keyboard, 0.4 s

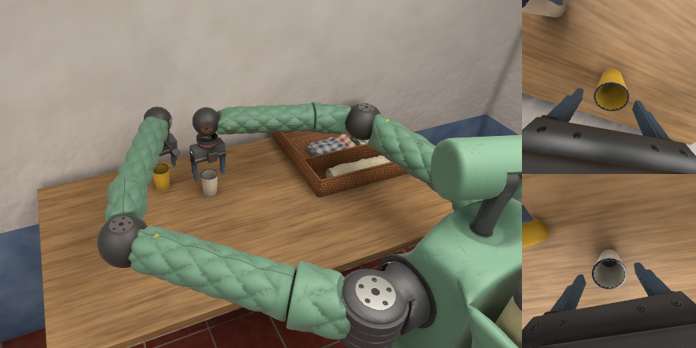R -146 933 1153, 0 100 0, 88 0 48, 87. L -319 932 1182, -10 98 14, -83 0 -56, 89. Base. Camera 1019, 2 63 78, 100 -4 0

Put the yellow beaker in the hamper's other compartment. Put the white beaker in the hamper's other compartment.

R> d1 f30 s1 x6 L> f31 x3
